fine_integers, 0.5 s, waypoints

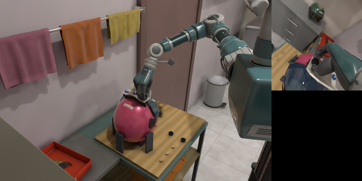R 433 -271 1082, 1 1 -100, 42 91 1, 19, tips 15 32 123, 23 64 125, 7 66 125, -10 43 56, -22 41 51. Base. Camera 330 646 1639, 14 -86 -50, -99 -16 0
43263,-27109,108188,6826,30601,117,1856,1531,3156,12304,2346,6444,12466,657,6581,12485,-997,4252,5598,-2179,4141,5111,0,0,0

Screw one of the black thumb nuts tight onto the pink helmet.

43246,-26980,108248,10124,29683,139,397,1631,4656,11804,2232,5833,12262,583,5681,12188,-1015,4275,5566,-2141,4132,5130,10,2,-2
